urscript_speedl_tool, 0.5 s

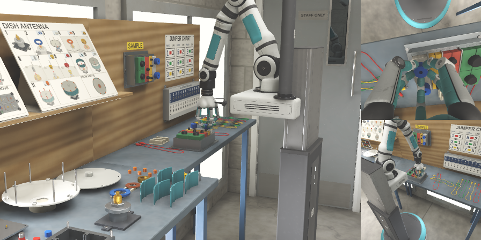R 134 448 2186, 0 100 0, -100 0 -4, 27, tips 0 -22 146, 20 -7 145, 12 17 146, -13 17 146, -20 -7 145. Base. Camera 540, 0 19 98, 100 0 0

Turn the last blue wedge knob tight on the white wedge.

speedl(in_tool([0.002, 0.001, 0.001, 0.00, 0.00, 1.94]), a=5)
rq_move(236)
set_thumb([0.000, 0.000, 0.000])
set_index([0.000, 0.000, 0.000])
set_middle([0.000, 0.000, 0.000])
set_ring([0.000, 0.000, 0.000])
set_little([0.000, 0.000, 0.000])
set_base([0.000, 0.000, 0.000])
